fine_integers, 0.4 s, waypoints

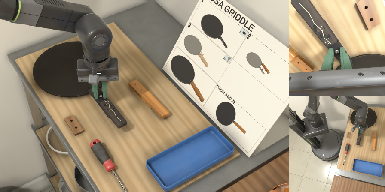R 471 -318 64, 0 0 -100, -57 82 0, 14. Camera -215 -880 996, 58 35 -73, 52 -86 0
47109,-31816,6424,-9449,29938,49,1369

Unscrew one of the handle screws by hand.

47101,-31730,6032,-8879,30114,26,1369
